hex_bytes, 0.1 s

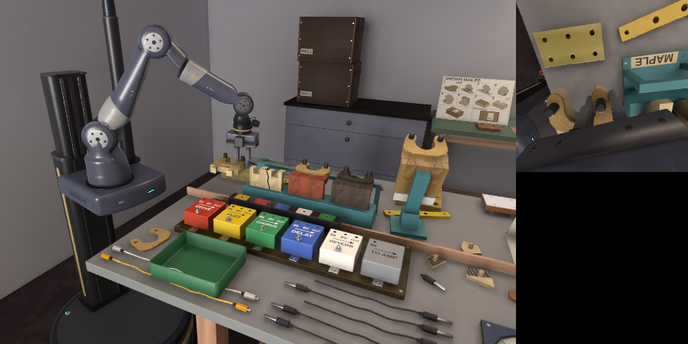R -51 475 1222, -1 100 0, 96 1 -28, 28. Base. Camera 578, 1 38 92, 100 -1 0

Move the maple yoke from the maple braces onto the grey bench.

8147878EE800800800D88800800800
